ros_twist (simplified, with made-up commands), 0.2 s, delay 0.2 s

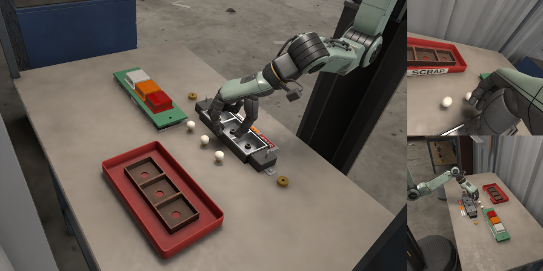R 504 -119 64, 10 1 -99, 45 -89 4, 27, tips 20 32 148, 31 79 149, 8 79 149, -14 48 79. Base. Camera 1071 214 597, -61 -44 -65, -65 75 10

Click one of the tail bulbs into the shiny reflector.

twist: {linear: {x: 0.047, y: 0.021, z: -0.001}, angular: {x: -0.04, y: 0.11, z: 0.70}}
gripper: {position: 0.028}
thumb: {thumb_x: -0.005, thumb_y: -0.040, thumb_z: 0.011}
index: {index_x: 0.005, index_y: 0.026, index_z: 0.007}
middle: {middle_x: 0.000, middle_y: 0.026, middle_z: 0.006}
ring: {ring_x: 0.000, ring_y: -0.003, ring_z: 0.012}
cmd_vel: {linear: {x: 0.000, y: 0.000}, angular: {z: 0.00}}
